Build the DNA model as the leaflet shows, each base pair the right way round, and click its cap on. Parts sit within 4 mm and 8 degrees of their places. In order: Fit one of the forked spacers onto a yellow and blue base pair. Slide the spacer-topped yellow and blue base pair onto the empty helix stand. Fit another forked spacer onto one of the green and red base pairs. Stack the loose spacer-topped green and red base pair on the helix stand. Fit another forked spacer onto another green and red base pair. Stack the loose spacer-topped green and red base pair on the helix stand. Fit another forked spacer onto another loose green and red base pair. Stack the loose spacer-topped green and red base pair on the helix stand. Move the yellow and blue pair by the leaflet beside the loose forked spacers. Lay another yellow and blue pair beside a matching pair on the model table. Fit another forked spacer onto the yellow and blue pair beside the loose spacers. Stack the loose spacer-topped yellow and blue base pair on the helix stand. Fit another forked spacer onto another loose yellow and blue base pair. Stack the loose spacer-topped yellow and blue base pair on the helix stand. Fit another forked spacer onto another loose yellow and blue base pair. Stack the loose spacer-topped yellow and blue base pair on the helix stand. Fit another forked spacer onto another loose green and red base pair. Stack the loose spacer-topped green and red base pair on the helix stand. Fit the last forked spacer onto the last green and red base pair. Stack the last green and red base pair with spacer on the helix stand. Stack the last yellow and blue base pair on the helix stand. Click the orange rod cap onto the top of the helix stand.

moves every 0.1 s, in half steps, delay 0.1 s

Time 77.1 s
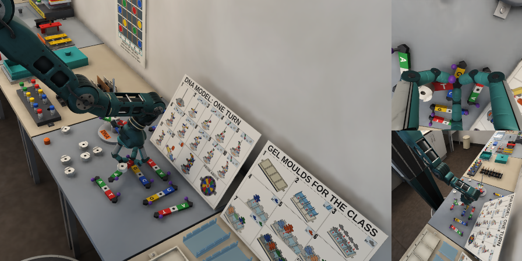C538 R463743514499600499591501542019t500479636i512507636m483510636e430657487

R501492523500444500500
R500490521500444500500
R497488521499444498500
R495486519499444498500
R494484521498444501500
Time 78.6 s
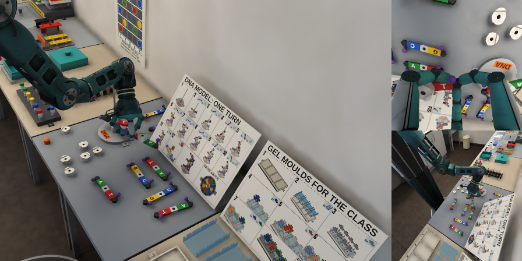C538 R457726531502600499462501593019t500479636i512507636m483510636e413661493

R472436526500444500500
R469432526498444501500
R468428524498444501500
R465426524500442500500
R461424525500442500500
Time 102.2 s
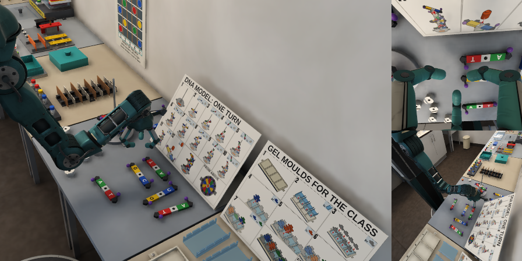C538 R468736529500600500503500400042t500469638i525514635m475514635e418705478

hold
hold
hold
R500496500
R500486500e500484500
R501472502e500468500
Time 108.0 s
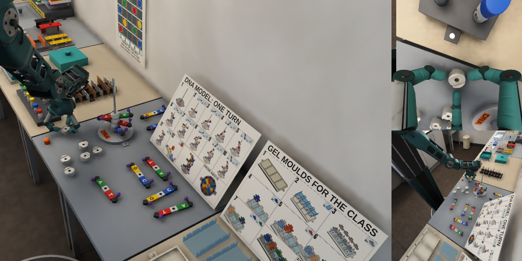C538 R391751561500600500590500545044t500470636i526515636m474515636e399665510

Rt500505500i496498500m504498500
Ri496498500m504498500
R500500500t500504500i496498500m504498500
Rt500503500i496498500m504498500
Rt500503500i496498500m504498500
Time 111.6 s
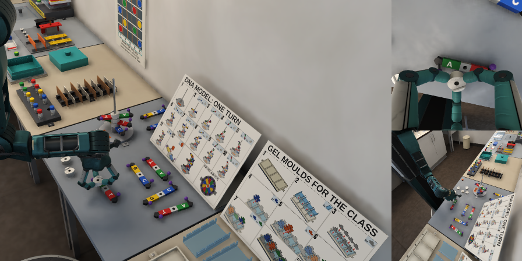C538 R437745487500600500538500408029t500477635i519511635m481511636e380680458

Rt500502499i495496497m505496496
hold
hold
R510500499t500506497i491493494m509494494
R518502500497502500500t500511494i485490489m515490489
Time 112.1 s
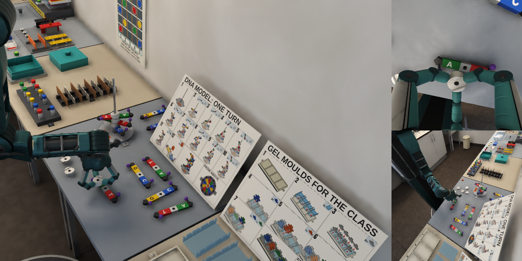C538 R438745487500600500539500408028t500476635i519511635m481511635e380680458

R527508498496502498500i485490489m515490489
R529512497496502498500i485490489m515490489
R520518499497502500500i485490489m515490489
R508520501i485490489m515490489
R500518500i485490489m515490489
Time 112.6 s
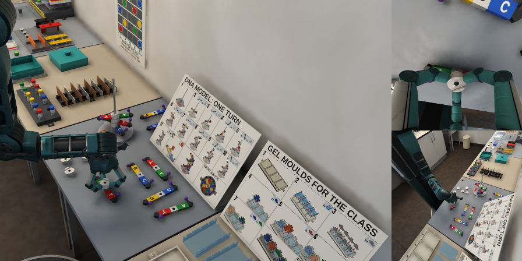C538 R443748486500600497537497407028t500477635i519511635m481511635e385681459

R500512500
R502508499i485490489m515490490
R500506500t500508495i488492492m512492492
R500504500t500503499i496497498m504497498
Rt500499500i501500500m499500500
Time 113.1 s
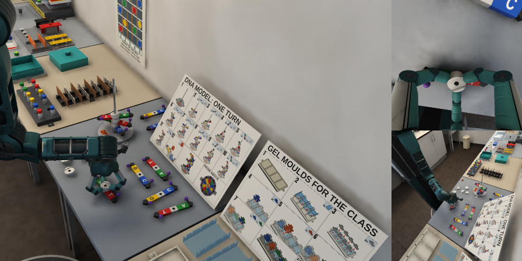C538 R443751486501600497537497407028t500477635i519511635m481511635e386681459

Rt500498500
Rt500498500i501501500m499501500
Rt500498500i502501500m498501500
Rt500495500i506503500m495503500
Rt500494500i507504500m494503500
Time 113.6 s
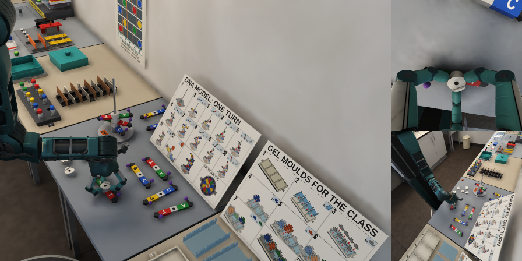C538 R443751486501600497537497407034t500474635i521512636m479512635e386681459

Rt500496501i505503501m495503501
hold
hold
hold
R500488500
R502478499t500501500i498499500m502499500
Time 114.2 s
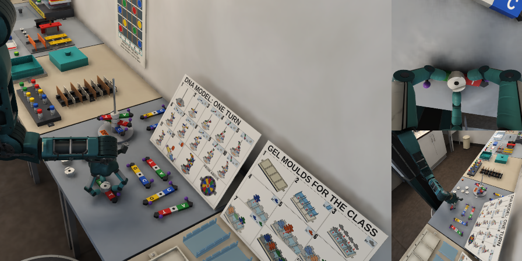C538 R443751486501600497537497407046t500469636i527516637m473516636e386681459

R505472496500504500500t500503500i496498500m504498500
R508474491500510500500t500503500
R519482482501520502500i499499500m501500500
R528492471503530500500t500503499i497498498m503498498
R536498465503538500500t500500499i499499500m501499500
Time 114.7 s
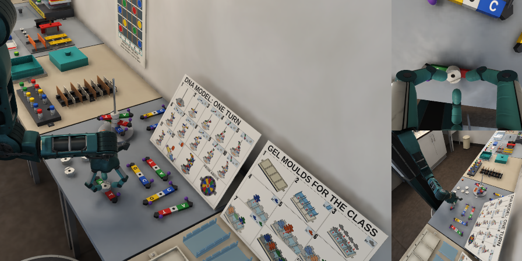C538 R445745484500600497530498405039t500472636i524514637m476514636e386681459

R537500464503540500500t500502499i496498498m504498498
R531504469502532499500t500500501i501501501m499500501
R520510478502522499500
R509518489500512500500
R505526496
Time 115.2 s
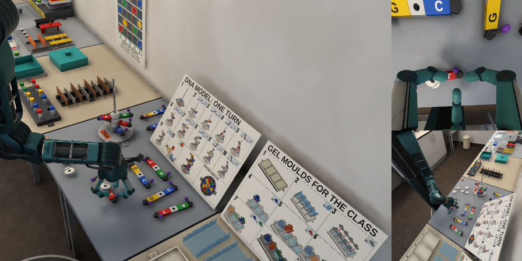C538 R453746476500600500502500400036t500473636i522513636m478513636e388681461

R502530499
R500528500t500503500i498499500m502499500
R500522500t500505500i496498500m504498500
R500516500t500505500i496497500
Rt500504500i496497500m504498500
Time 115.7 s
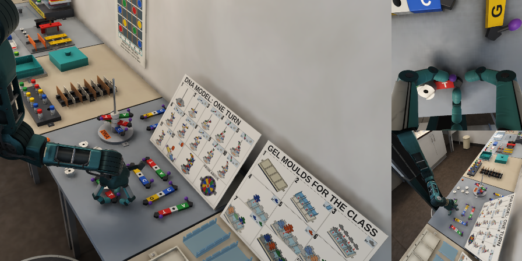C538 R454753476499600500500500400033t500476636i522513636m479512636e390681461

Rt500503500i496497500m504498500
Rt500503500i496497500m504498500
Rt500498500i496497500m499500500
Ri496497500
R500502500i496497500
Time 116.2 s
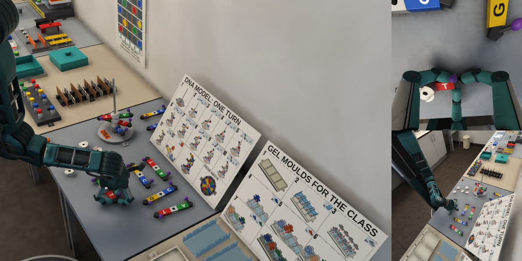C538 R454754476500600500500500400023t500479637i515509637m482510637e390681461

Ri495497500
Ri495497500
Rt500501500i499500500
Rt500504498i498499498m503498498
Rt500506497i496498496m506496497
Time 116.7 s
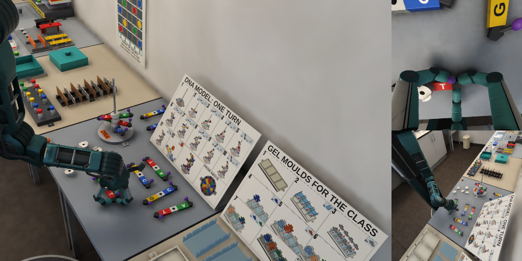C538 R454754476500600500500500400022t500477637i510506637m481511637e390681461

R500498500
R500492500
R499486498503498500500
R499482498
R499484498501498502500
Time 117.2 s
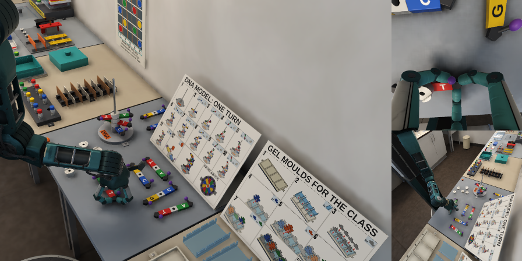C538 R454752476500600500500500400019t500479636i510506636m482510636e390681461

R500490500
R502496499
hold
hold
R500490500
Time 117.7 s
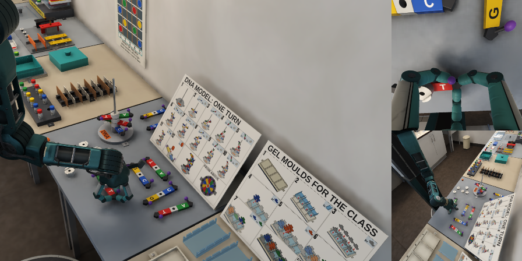C538 R454750475499600501501501400019t500479636i510506636m482510636e390681461

R498482501500498500500
R500472503
R504466505500494500500
R511472509500488500500
R518482516500480500500
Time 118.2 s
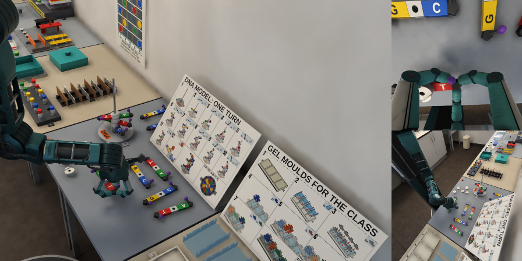C538 R454744476499600501504501400019t500479636i510506636m482510636e389681461

R528492524501470502500
R537496529501462502500
R546500537500452500500
R553500542500446500500
R556500545501444502500
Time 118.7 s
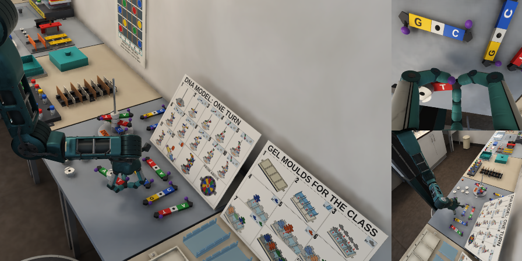C538 R463743483499600500536501407019t500479636i510506636m482510636e402680461

R554502546501442502500t500504498i495497496m506497497
R550502544500442500500t500505498i494496496m507496497
R546500542502442499500m507496496
R539500540502444499500
R532500538500444500500
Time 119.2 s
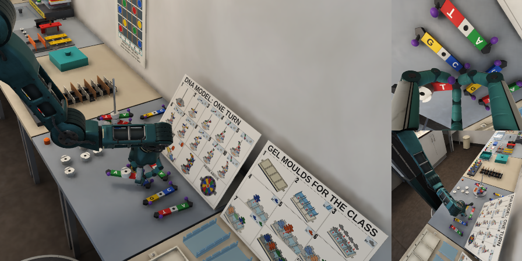C538 R476743495499600500578501437018t500480636i510506636m482510636e426674468

R524500535500442500500
R518498531501442502500
R513498528501444502500
R509498526500444500500
R502498524500442500500
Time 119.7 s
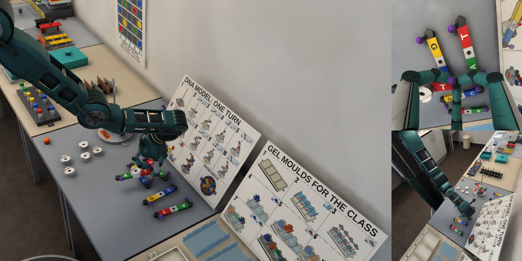C538 R481743503498600500599502483018t500480636i510506636m482510636e441663478

R499498524500442500500
R498496523500444500500
R497496521500442500500
R495496522500442500500
R495496522500444500500
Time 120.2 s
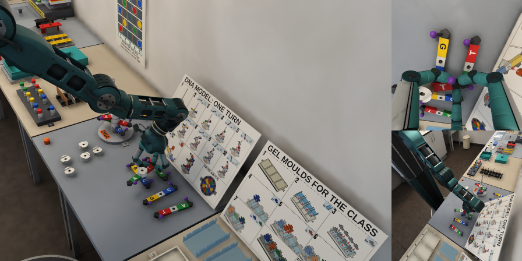C538 R481743509499600499594502535018t500480636i510506636m482510636e446656487

R495496522499444498500
R494494521499444498500
R494494521500442500500
R494492521500442500500
R492490522500442500500
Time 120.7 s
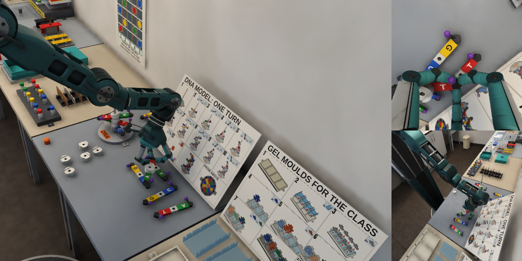C538 R480741515500600499564501577018t500480636i510506636m482510636e443655494

R491488523499444498500
R489486525499444498500
R486482524500442500500
R484478524500442500500i494497496m507497497
R482474525500442500500i494497495m507497496
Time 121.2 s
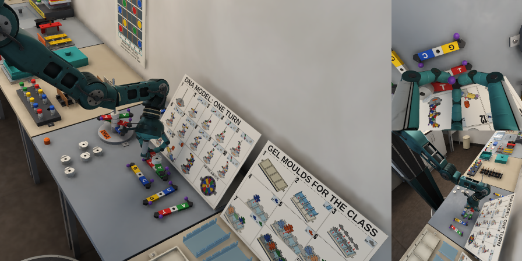C538 R477738521501600499518501598018t500480636i510506636m482510636e434661497

R478470526500444500500m508497496
R475466526500442500500m508497495
R471460527500442500500m508497496
R466454528500442500500
R463450528500444500500m508497496
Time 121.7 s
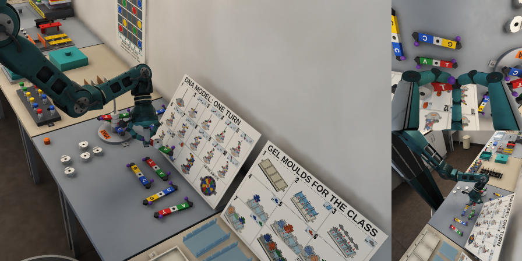C538 R471729528501600500467501594018t500480636i510506636m482510636e422668495

R462446529498442501500m508497496
R459440529498442501500m508497496
R456436529500442500500m508497496
R453432529500444500500m508497496
R453430529500444500500m508497496
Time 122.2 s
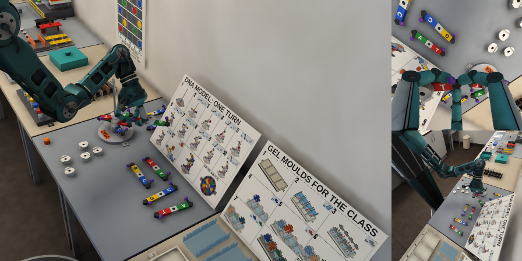C538 R460713535501600500425501566018t500480636i510506636m482510636e413672493

R451428528500442500500m508497496
R448430528500442500500m508497496
R446434529498442501500m508497496
R445440531498442501500m508497496
R444448533501446502500m508497496
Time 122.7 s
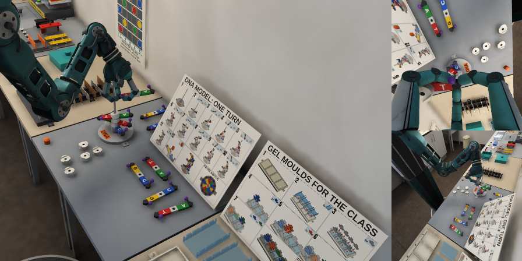C538 R447695542502600500402502520018t500480636i510506636m482510636e407673494

R444456533501450502500m508497496
R451466528500456500500m508497496
R458476525500464500500m508498496
R469488518501474502500t500505497m508498496
R479496512501482502500t500504498i495497497m507498497
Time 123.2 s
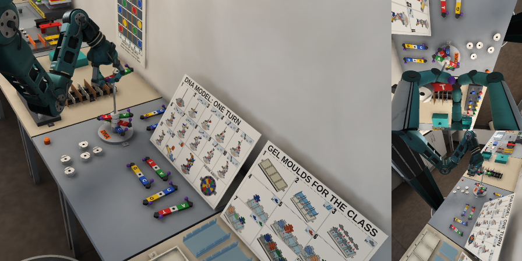C538 R434686550501600501402502480018t500480636i510506636m482510636e403672497

R490506506500490500500t500502498i495498497m506499497
R495512504500496500500t500502499i495498497m506499497
R498510501i495498497m506499497
R500504500i495498497m506499497
Ri495498497m506499497
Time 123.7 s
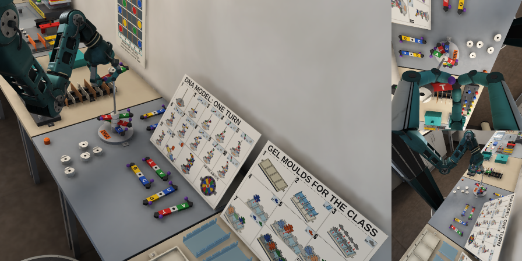C538 R432688551501600501404501474018t500480636i510506636m482510636e401672497

Ri495498497m506499497
Ri495498497m506499497
Ri495498497m506499497
Ri495498497m506499497
Ri495498497m506499497
Ri495498497m506499497
Ri495498497m506499497
R500500500i495498497m506499497
R500504500500500503500i495498497m506499497
R500506500499500506500i495498497m506499497
R497510500501500507500i495498497m506499497
R497512500499500506500i495498497m506499498
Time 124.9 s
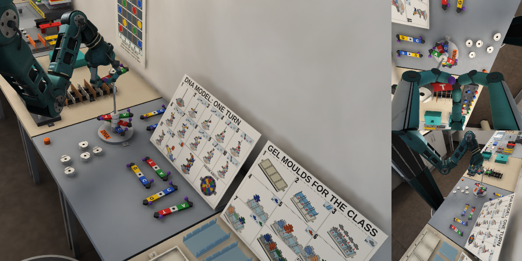C538 R432689551498600501403499474018t500480636i510506636m482510636e402672497

R499512498498500504500i495498497m506499498
R500510500i495498497m506499498
R500508500i495498497m506499497
R500506500i495498497m506499497
Ri495498497m506499497
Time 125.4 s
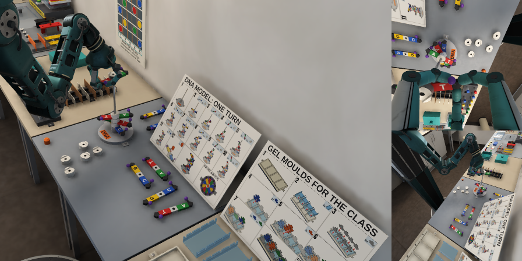C538 R431691551496600500404496474018t500480636i510506636m482510636e402673496

Ri495498497m506499497
Ri495498497m506499497
Ri495498497m506499497
R500500500i495498497m506499497
R500506500i495498497m506499497
R500512500i495498497m506499497
R500516500i495498497m506499497
R500518500i495498497m506499497
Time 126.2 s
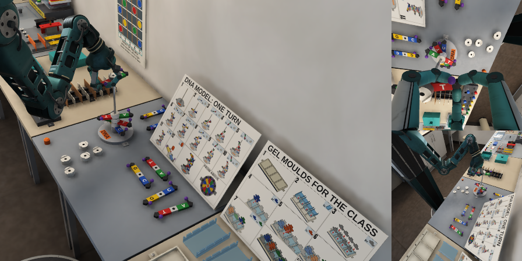C538 R431693551496600500404496474018t500480636i510506636m482510636e402673495

R500526500i495498497m506499497
R500534500i495498497m506499497
R502550499500498500500i495498497m506499497
R502564499i495498497m506499497
R502574499i495498497m506499497
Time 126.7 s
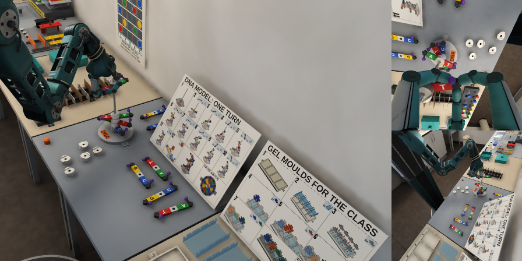C538 R431701551496600500404496473018t500480636i510506636m482510636e401675491

R500574500503498500500i494498497m506499497
R500574500t500503498i494497496m507499496
R500572500i494498496m506499497
R500564500500500500500t500502499i495498496m506499497
R500550500t500503499i494498496m507499497
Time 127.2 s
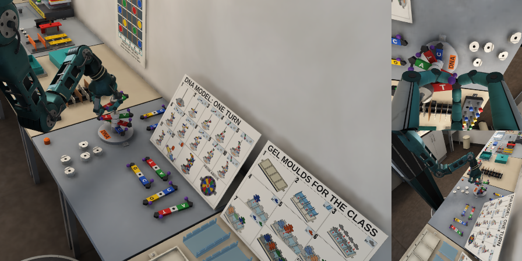C538 R432720551495600500404496472018t500480636i510506636m482510636e399677485

R500532500498500501500t500502499i494498496m506499497
R500518500497500503500i496499497m505499498
Rt500501499i499499499m502500499
Rt500499500i501500500m499500500
Ri501501500m499501500
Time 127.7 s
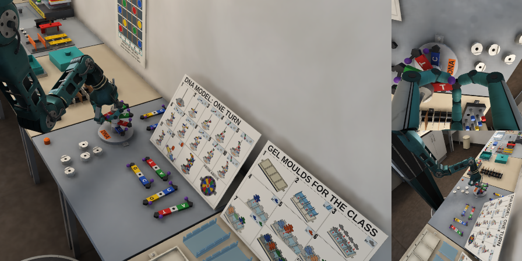C538 R431728551494600499404494472018t500480636i510506636m482510636e399677484

Rt500498500i502501500m498501500
Rt500497500i502501500m498501500
Rt500494501i506504500m495503500
Rt500489501i514508500m492505501
Rt500492501m494504500
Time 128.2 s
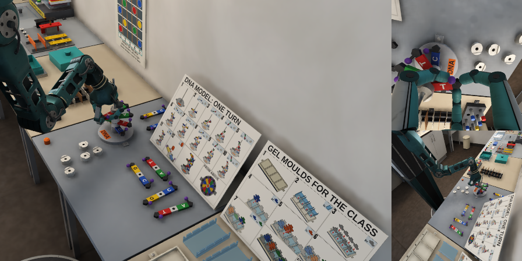C538 R431728551494600499404494472026t500476637i513508636m479512636e399677484

Rt500497500m497502500
Rt500501499
hold
hold
R500488500t500499500i501501500
R502476499
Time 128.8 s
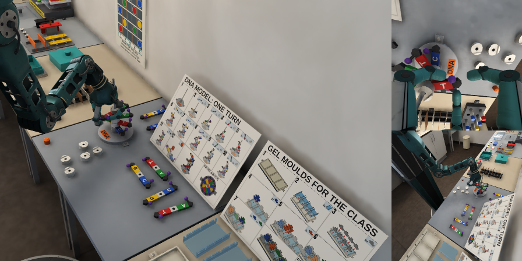C538 R431728551494600499404494472044t500470636i526515636m473515637e399677484

R500466497
R496466493
R487474482
R482486469497502500500
R487494466499510498500
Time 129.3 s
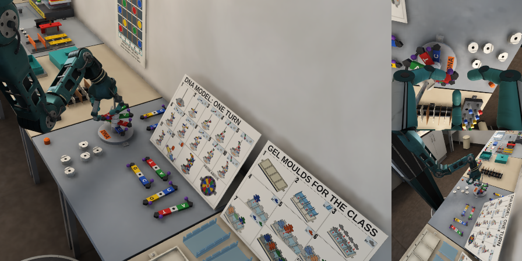C538 R431721550494600499404494472046t500469637i527515636m473515637e399677484

R503496472500520500500
R522496476500536500500
R536496480500550500500
R544500484500558500500
R547504484500564500500
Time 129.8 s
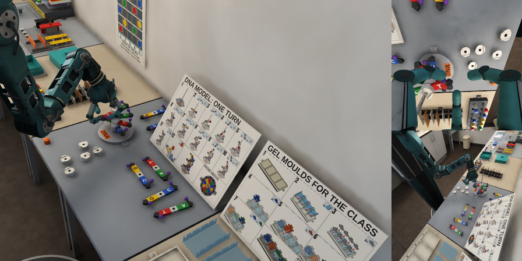C538 R433719542495600500400495496046t500469637i527515636m473515637e399678481

R547508487499566498500
R546512493499566498500
R547518503499566498500
R549526509499568498500
R550530513497566500500
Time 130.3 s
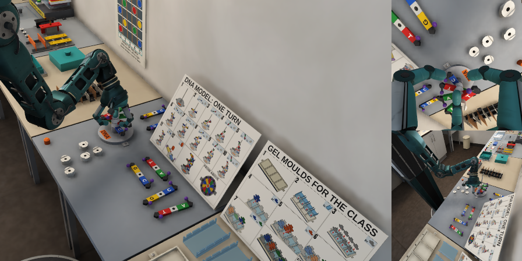C538 R445722540496600503415495552046t500469637i527515636m473515637e405675489

R548534517500566500500
R547532518500566500500
R541532515499566498500
R533528511499566498500
R526524507499566498500
